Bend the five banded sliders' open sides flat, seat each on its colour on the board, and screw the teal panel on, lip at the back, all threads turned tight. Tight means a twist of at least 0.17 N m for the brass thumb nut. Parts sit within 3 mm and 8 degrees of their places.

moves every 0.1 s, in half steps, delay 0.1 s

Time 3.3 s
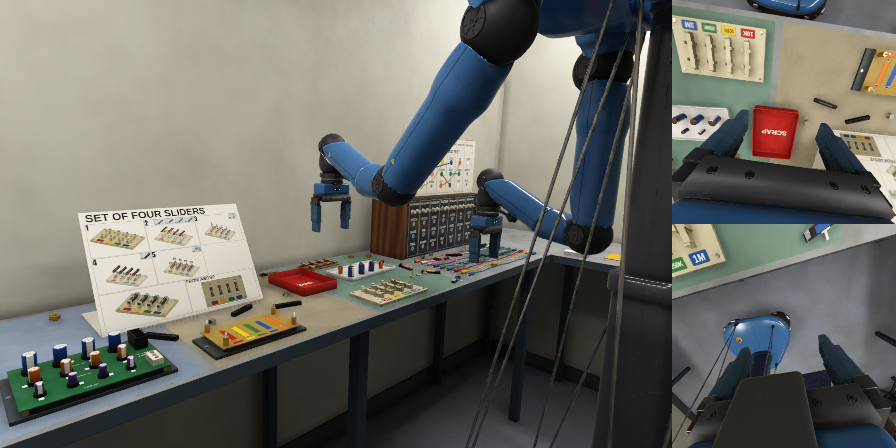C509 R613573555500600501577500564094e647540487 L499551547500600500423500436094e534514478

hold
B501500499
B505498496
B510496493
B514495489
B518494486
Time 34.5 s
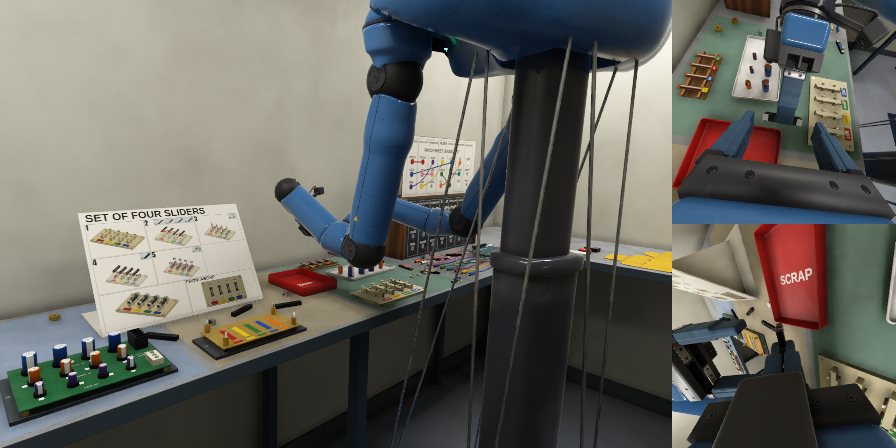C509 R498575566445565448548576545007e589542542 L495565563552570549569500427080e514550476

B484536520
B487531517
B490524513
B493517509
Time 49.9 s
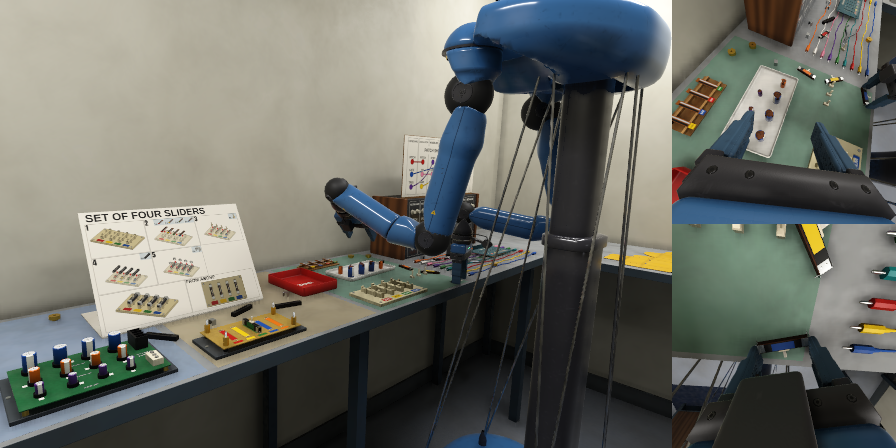C509 R609602599500600500551500586066e686548577 L525565598538570560585500447080e565550521

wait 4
R500454500 L508500488509518519460
R496412499498502501500 L514498475517534539460
R472408496493514508500 L515498471521538546460
R444424491490526514500 L515498471521540546500
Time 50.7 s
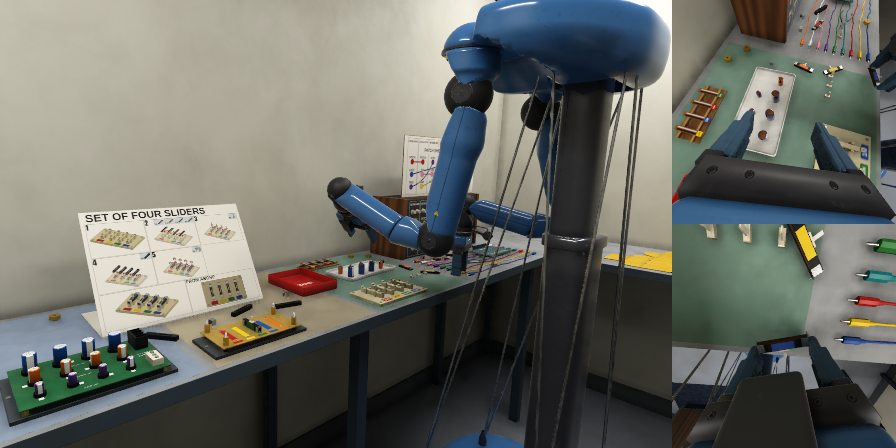C509 R608590599498600499553502585066e682549577 L527565594534572560573520434074e570551517

R418452488481536513500 L514498473520540546460
R402476487471544512500 L514498475520540546470
R393486486465546506500 L514498475520540546500
R394488484462546501500 L514498473520540546500
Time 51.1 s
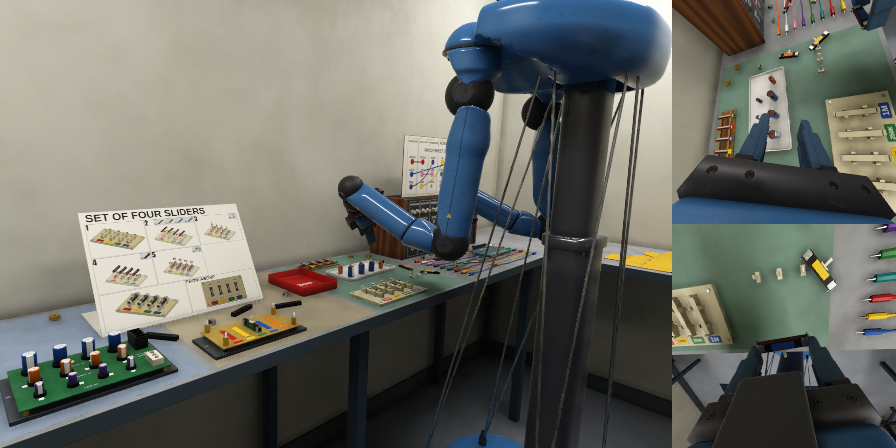C509 R589581597487598485574520564066e665552582 L530564588527573562537552423040e578552512

R398486484460546494500 L516496474520540544500
R401486482457544489500 L518498476520538544500
R405486482458544481500 L519514493517534539500
R411486483458542475500 L519528512514526529500
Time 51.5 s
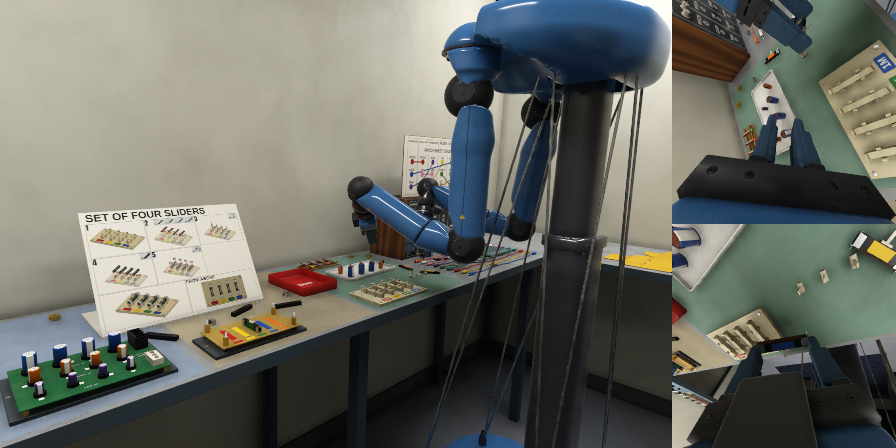C509 R566578593484590460592528527066e644550590 L534565583522572566493569428022e587552507

R419486486459540469500 L513522512507514517500
R420486488460540465500
R410486487462544474500 L500500500
R405486488469546484500
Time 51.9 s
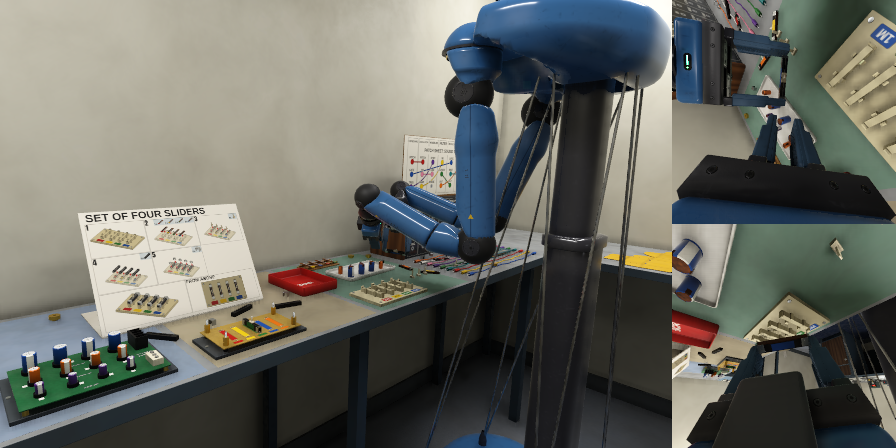C509 R547575590488578438599507490066e625545598 L536568585520571568479571432022e589551506

R442492493481532492500
R482496497
R501500498
hold
